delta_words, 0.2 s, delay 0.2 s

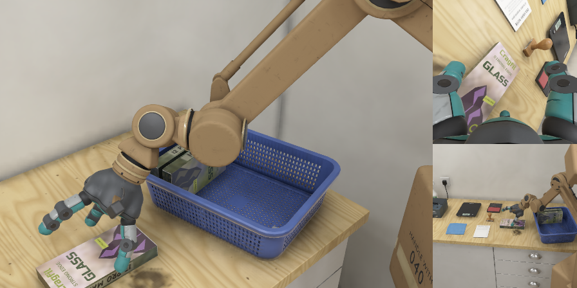R -210 545 584, -54 76 -37, -80 -32 51, 132, tips 0 -76 120, 66 38 120, -66 38 120. Camera 625, 0 53 85, 100 -1 0

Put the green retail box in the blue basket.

R left 6 near 6 tipaway 1 ccw 8 open 1t500500500i499500500m500500500
